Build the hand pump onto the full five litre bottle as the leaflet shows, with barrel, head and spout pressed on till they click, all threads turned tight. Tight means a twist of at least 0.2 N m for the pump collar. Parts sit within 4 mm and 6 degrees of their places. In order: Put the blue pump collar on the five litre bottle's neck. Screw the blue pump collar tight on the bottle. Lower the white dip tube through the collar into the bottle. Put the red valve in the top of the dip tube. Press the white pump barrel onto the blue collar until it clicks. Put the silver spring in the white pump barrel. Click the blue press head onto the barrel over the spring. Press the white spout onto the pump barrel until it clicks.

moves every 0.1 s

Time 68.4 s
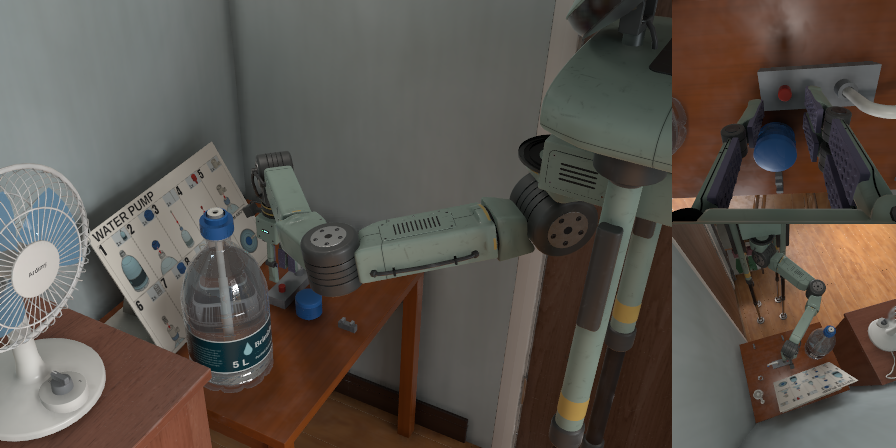C534 R469761593500600500554500584038e499692508

R500510500
hold
hold
hold
hold
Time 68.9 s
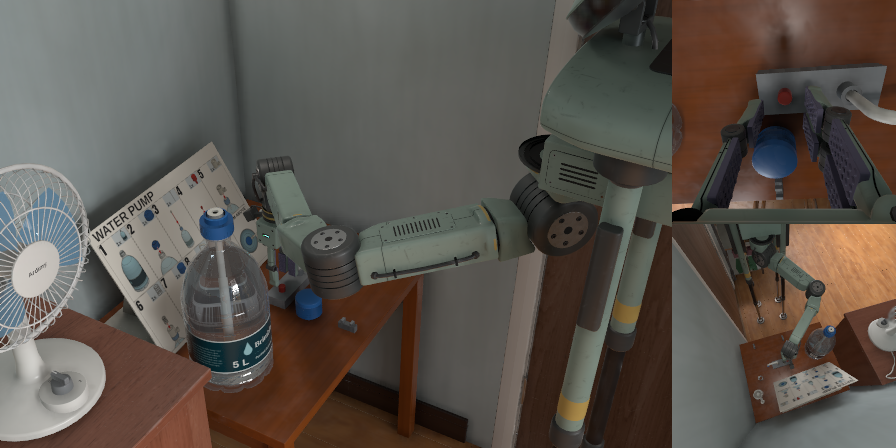C534 R469763593500600500554500584038e499693508

R499508501
R499516502500500500472
R500520501
R500518500
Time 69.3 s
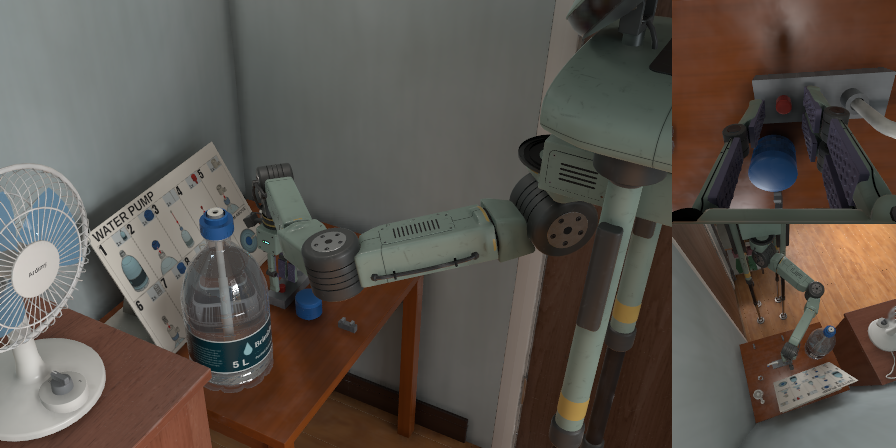C534 R469769593500600500554500584033e500696509

R500512500e502510501
hold
hold
hold
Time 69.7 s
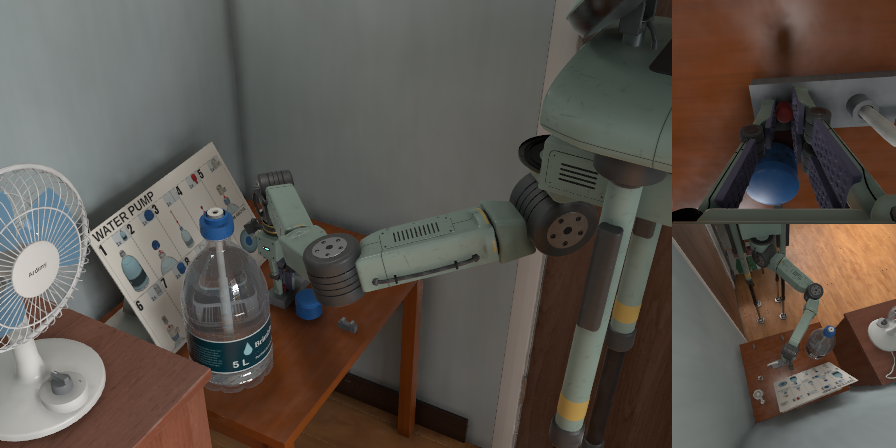C534 R469772593500600500554500584014e500698509

hold
R500493500500500500495
R500483499
R498468496
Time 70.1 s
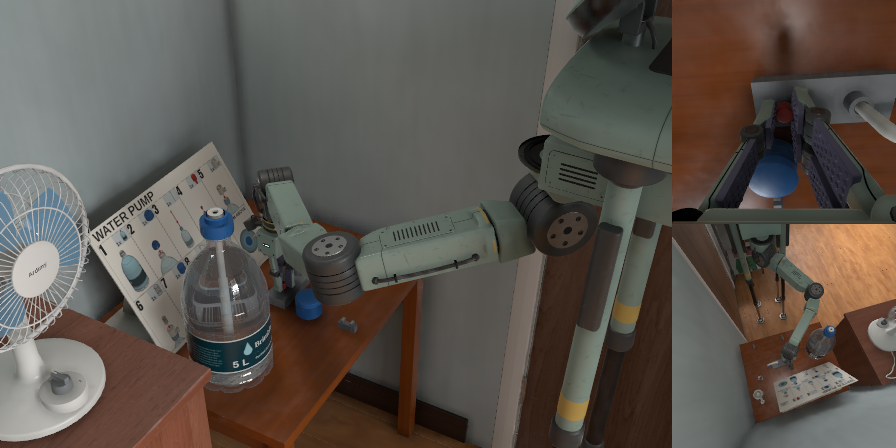C534 R469768593500600500554500584013e500697509

R496456492
R493446486
R492443481499499499500
R491439478
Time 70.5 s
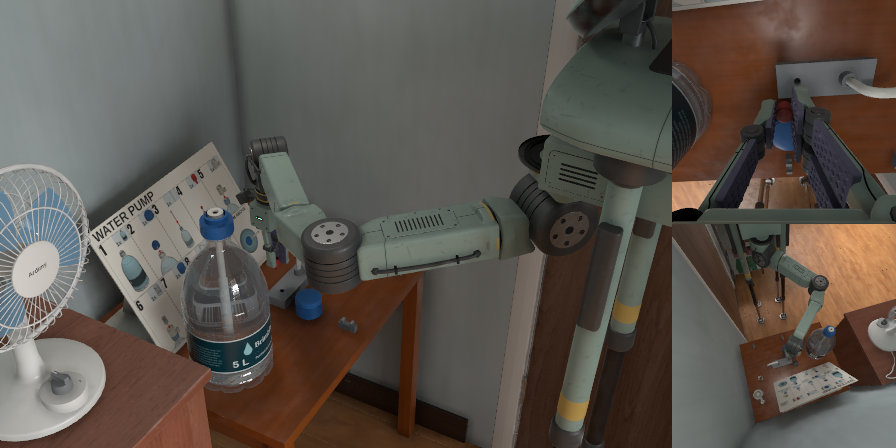C534 R466746588500600500554500584013e499685503

R491440478
R490442478
R489441477500499500500e504472487
R489441476e506464487
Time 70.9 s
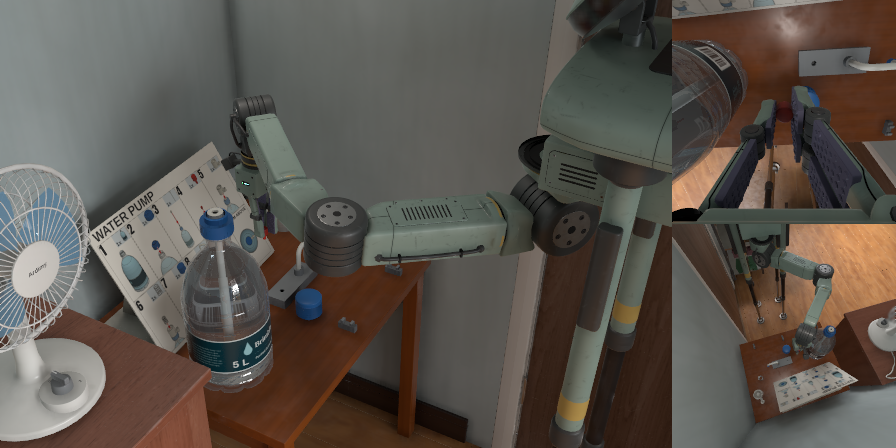C534 R462720578500600500553500585013e500672497

R490442476e509456488
R489442475e512450490
R488443474e512458493
R487444471500499500500
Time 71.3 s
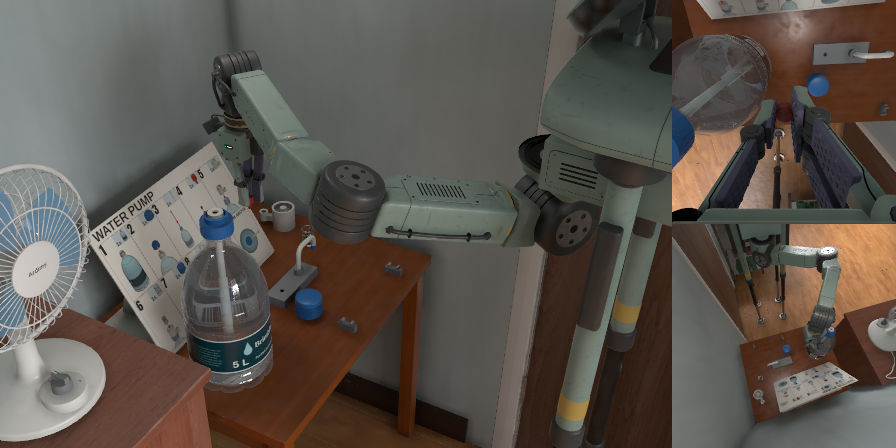C534 R458695567500600500553500585013e505653492

R487448468
R486457467
R485468466
R483485462500499500500
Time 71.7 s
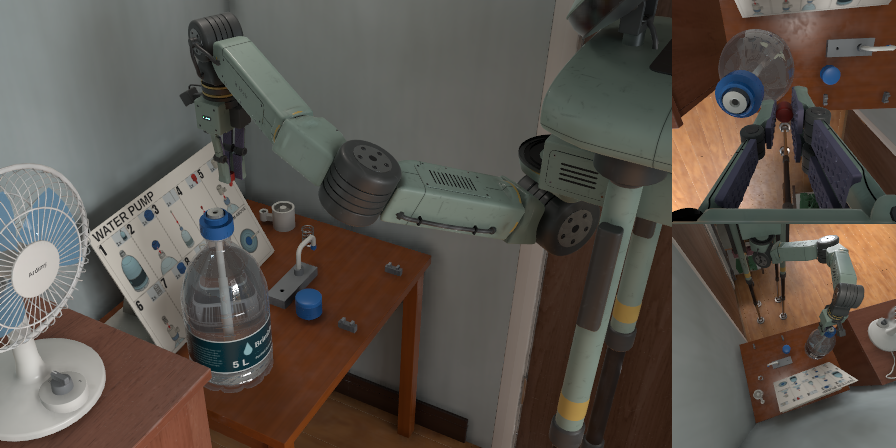C534 R452676552500600500552500585013e509645489

R484502464
R488512474
R494514487499500500500
R498509496
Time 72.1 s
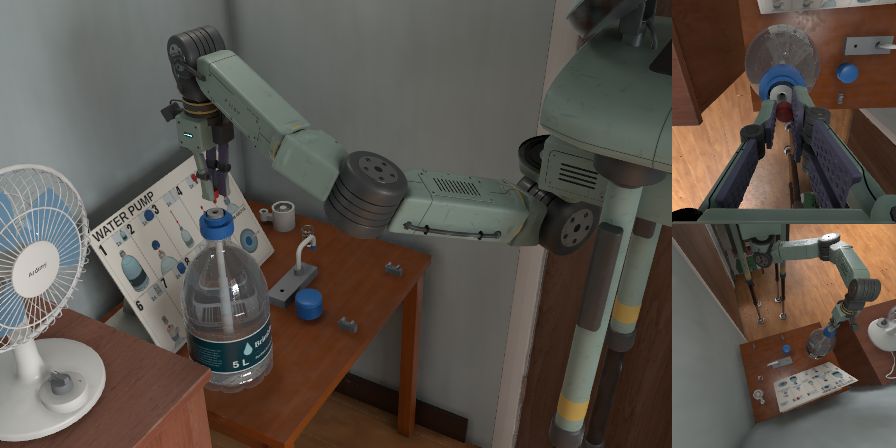C534 R447679541500600501551499586013e511647484

hold
hold
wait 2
R500504501
R500508501
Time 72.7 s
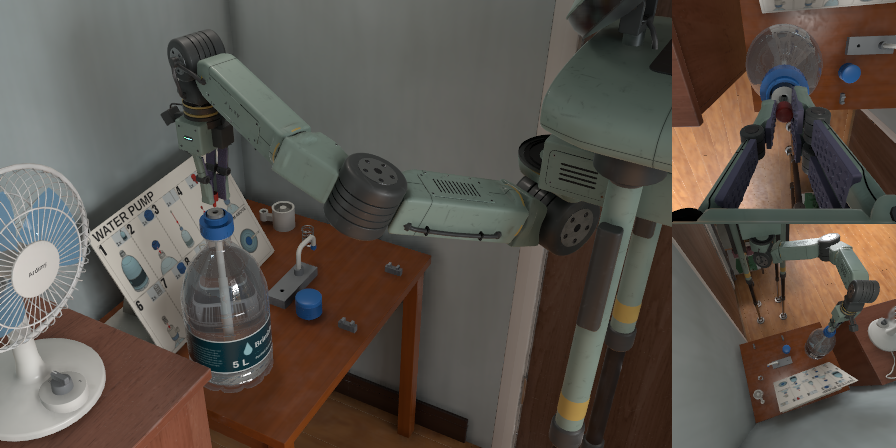C534 R447680541500600500551500586013e511647484

R500511500
R500512499
R500511499
R500508500
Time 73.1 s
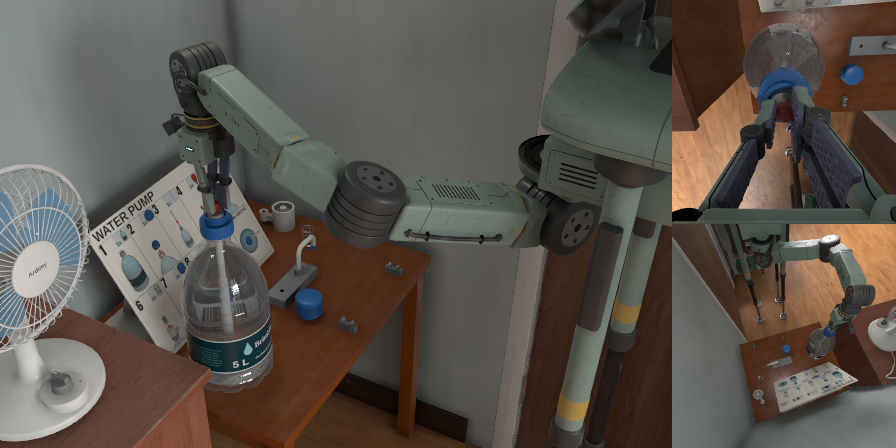C534 R447685541500600500552500586013e511649482

R500504500
hold
hold
R500499500500500500516
R500498500
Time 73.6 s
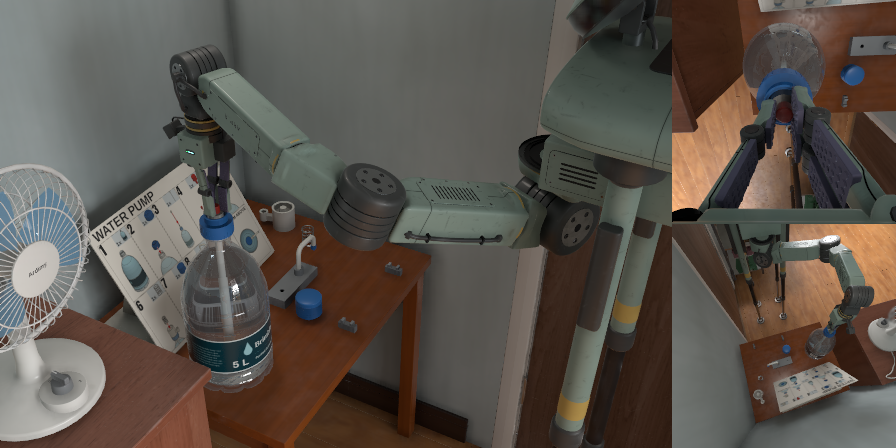C534 R447686541500600500551500586013e511650482

hold
hold
hold
hold
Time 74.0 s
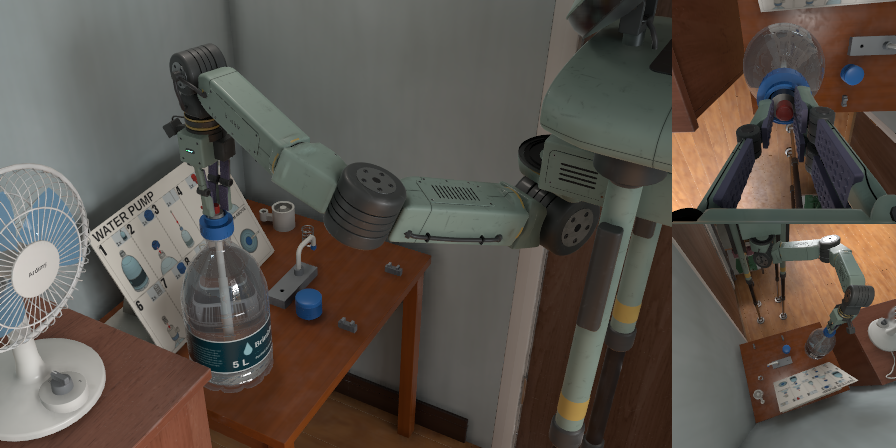C534 R447685541500600500551500586022e511650482

hold
hold
hold
hold
R500491500
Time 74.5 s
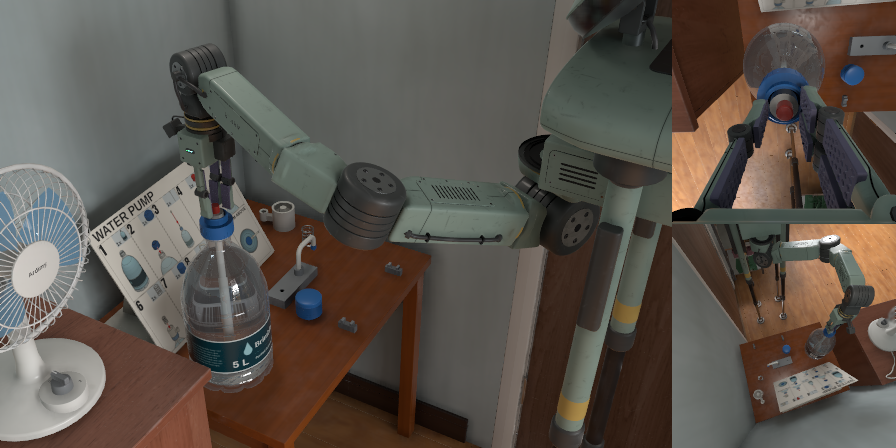C534 R447685541500600500551500586029e511650482

R500482500
R500477500
R500480500
R500488501
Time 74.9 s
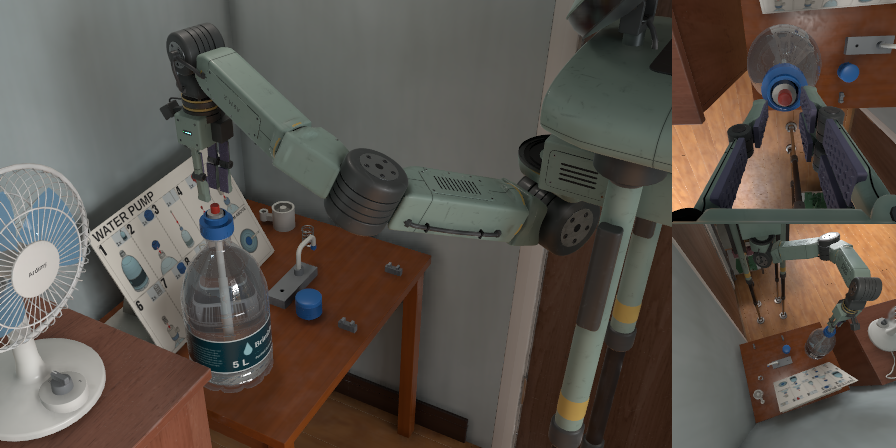C534 R447676541500600500551500586030e511646484

hold
hold
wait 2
B501500500
B510501500
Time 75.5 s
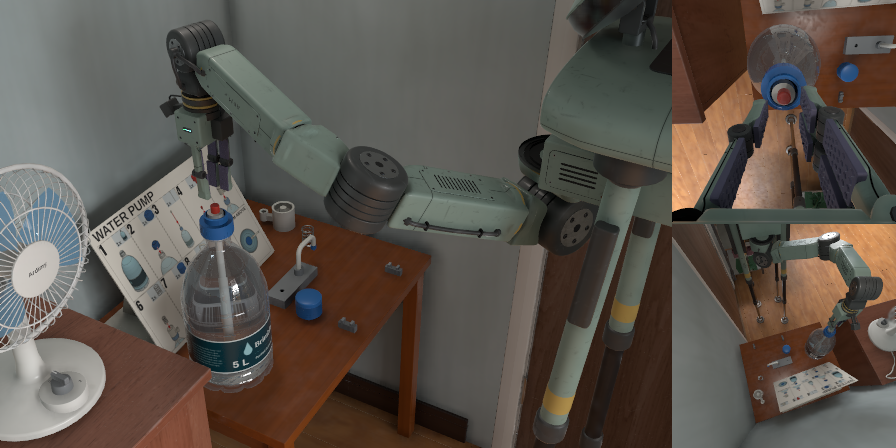C534 R447676541500600500551500586030e511645485

B524501500
B535502501
B536502501
B526502500
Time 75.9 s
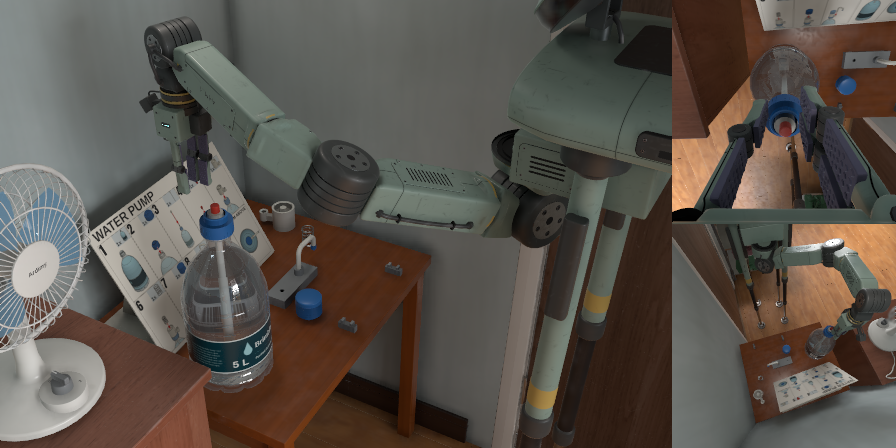C534 R436676547500600500551500586030e500645491

hold
hold
hold
hold
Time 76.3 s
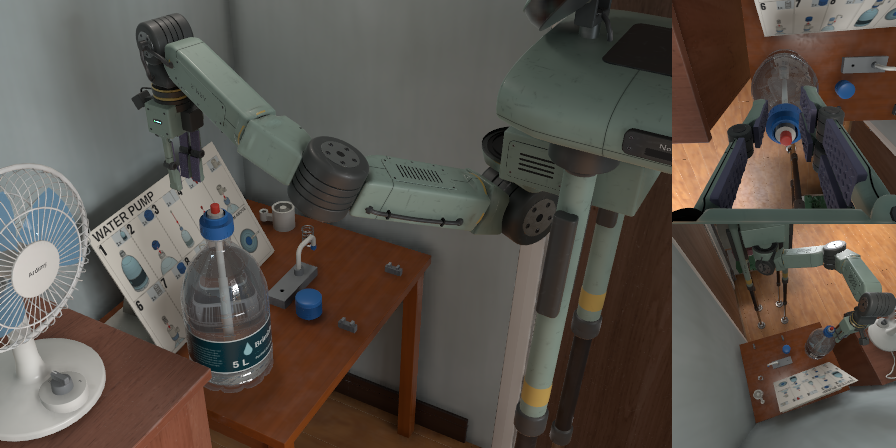C534 R434675548500600500551500586029e498645492

hold
hold
hold
hold
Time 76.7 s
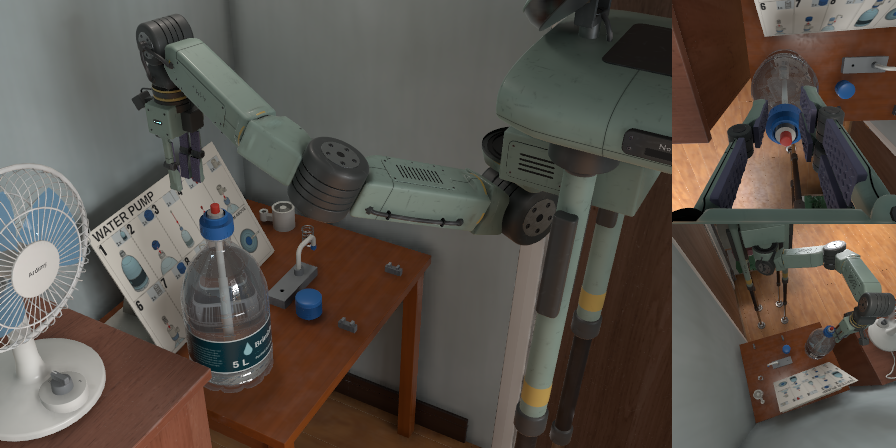C534 R434676548500600500551500586030e498645492

R500493502
R502486507500500500540
R507483522500500500540
R511488538500499500540
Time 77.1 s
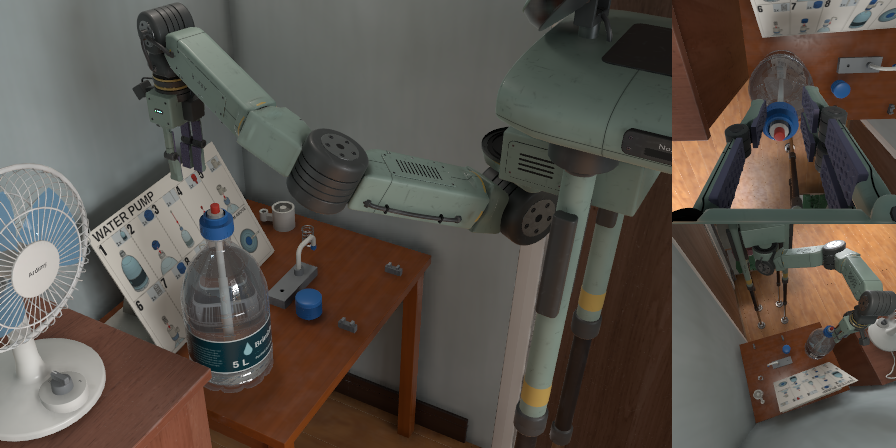C534 R435671552500600500551500586036e497643496

R514500550500499500540
R516514554500499500534
R516526555500499500500
R515532554500499500500
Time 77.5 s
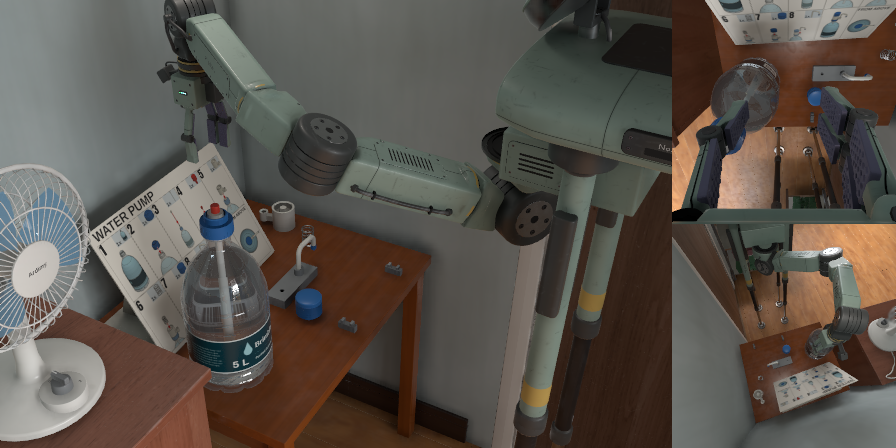C534 R441676575500600500550500587070e493643507

R515536552500499500500
R515537551
R515538551501499500500
R515539551
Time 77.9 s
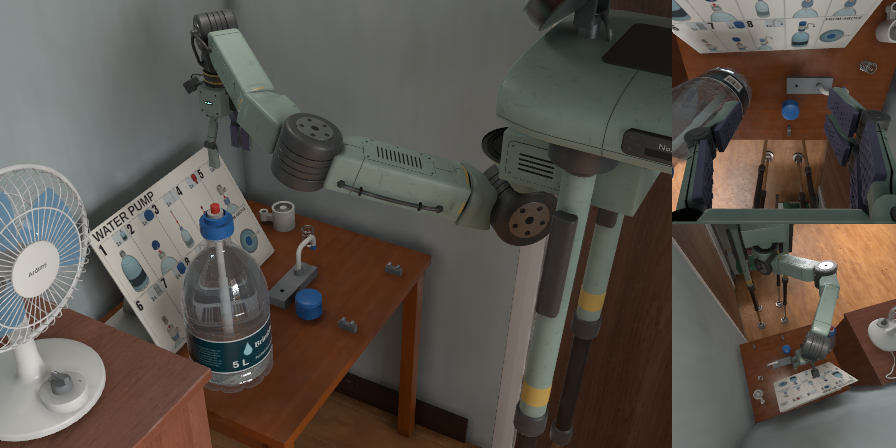C534 R447692598500600499548500587078e489650520

R515540550501499500500
R514540549
R514542550500499501500
R514542550500498501500
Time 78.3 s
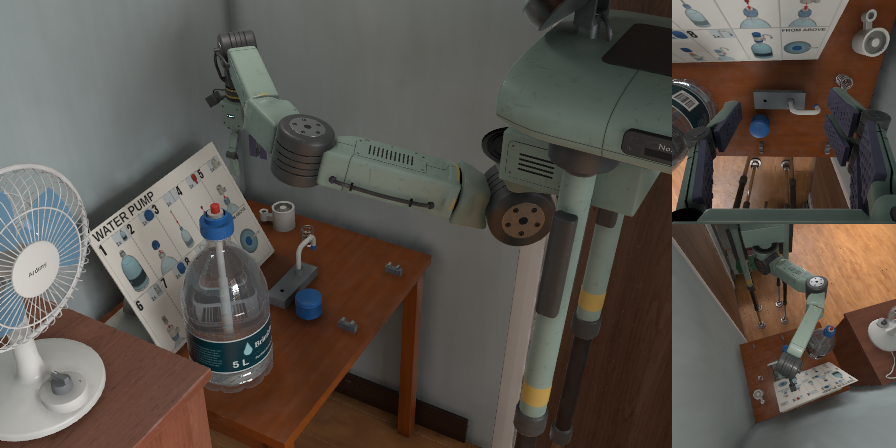C534 R453710620500600499547501588078e487658537

R513541548
R513543548501499500500
R513544547501499500500
R513544547
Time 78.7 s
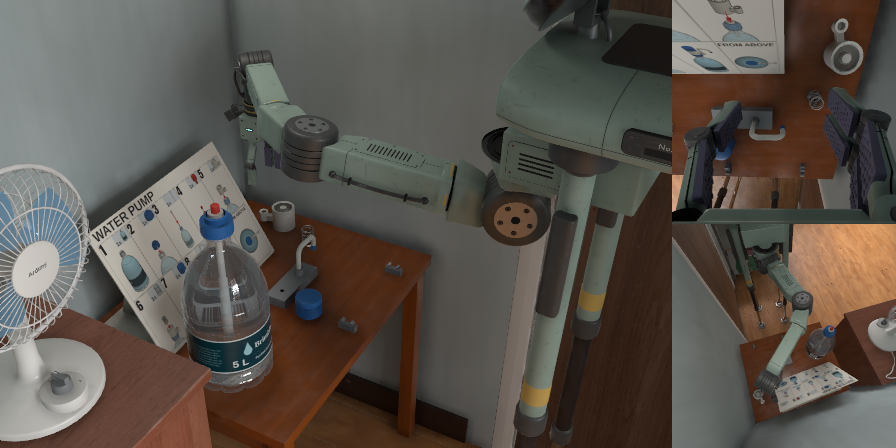C534 R459728641501600499545500589078e489667556

R513545547501499501500
R513546545
R510544538501499501500
R508542531
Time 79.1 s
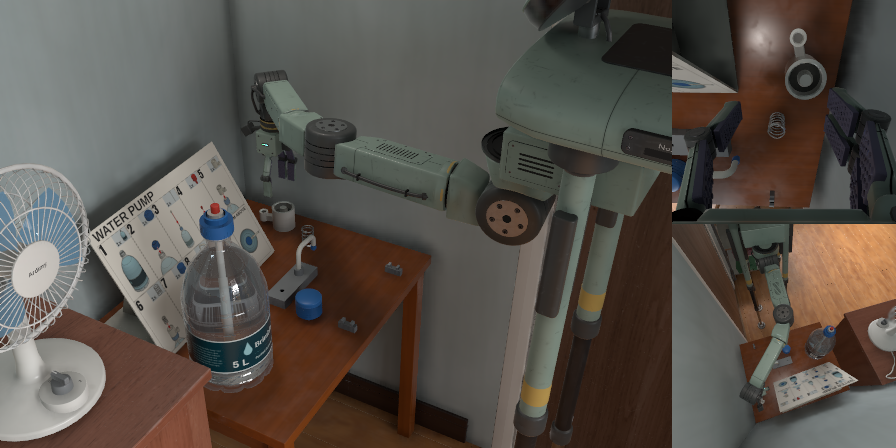C534 R464748660500600499544500590078e499679577

R504532519
R501521510
R499509504
hold
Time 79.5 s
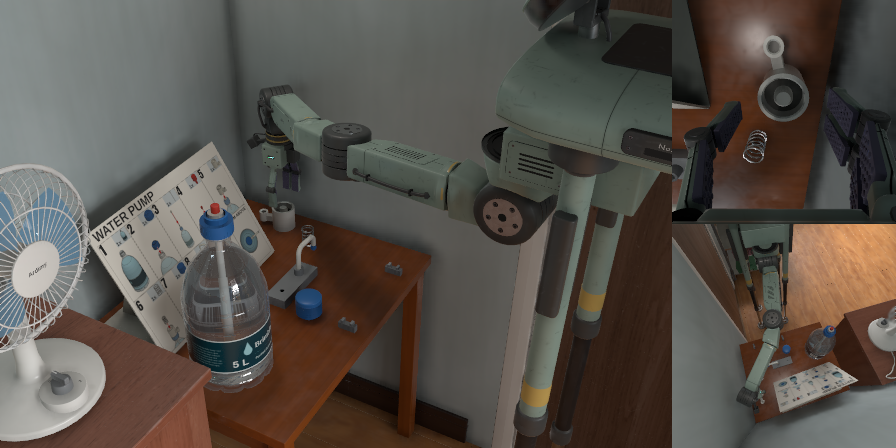C534 R465758665500600500544500590078e505685585

R499500499500500500500
R499500499
R500500500
hold
hold
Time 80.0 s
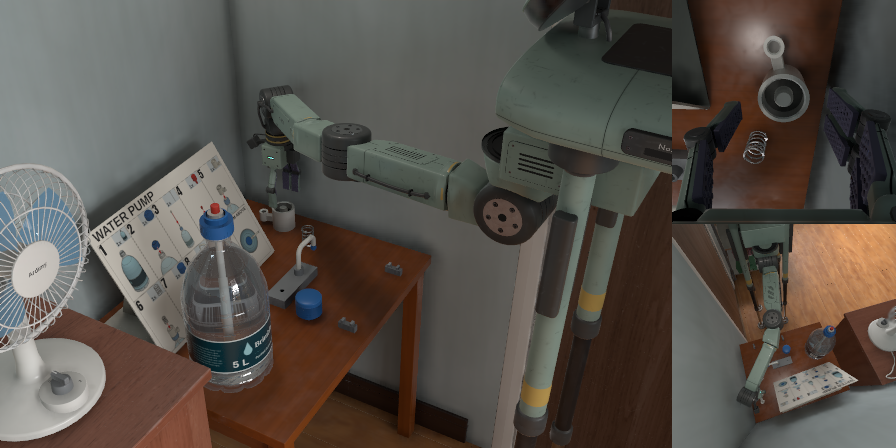C534 R465758665500600500544500590078e505685585

hold
R500508500
R500518500
R500529500
